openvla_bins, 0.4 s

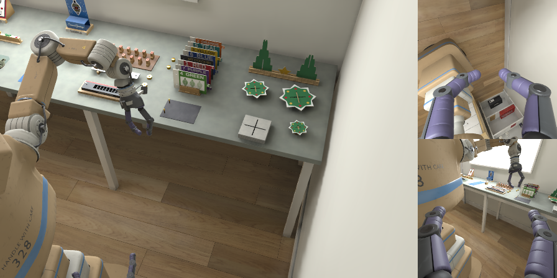R -266 330 1072, -31 -69 66, 95 -28 16, 126, tips 0 -74 146, 0 74 147. L -229 -25 1452, 26 86 44, 84 2 -54, 27, tips 0 26 145, 0 -18 145. Base. Camera 1293, 0 -64 -77

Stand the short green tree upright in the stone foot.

128 128 128 128 128 128 255 128 128 128 128 128 128 153 128 154 103 93 87 61 128 131 130 128 115 132 128 128 128
